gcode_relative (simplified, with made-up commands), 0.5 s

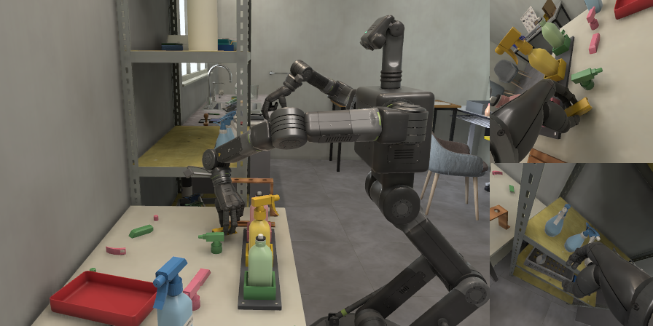R 362 -339 302, 1 0 -100, 100 0 1, 31, tips 15 24 124, 24 69 126, 6 70 125, -10 40 66, -21 39 59. L 528 180 38, 0 0 -100, 47 -88 0, 19, tips 15 -29 124, 24 -63 126, 6 -63 125, -10 -41 58, -21 -40 53. Base. Camera 435 1339 564, 3 -96 -26, -100 -3 0

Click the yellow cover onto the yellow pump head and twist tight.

T1 G91 G1 X-0.1 Y-0.3 Z-0.1 A0.0 B0.0 C0.0 S30.7
T2 G91 G1 X12.1 Y5.5 Z119.2 A3.8 B0.1 C-41.7 S4.2
T2 M100 (ring) 0.1 -0.8 -0.9
T2 M100 (little) -0.6 -1.7 -1.8
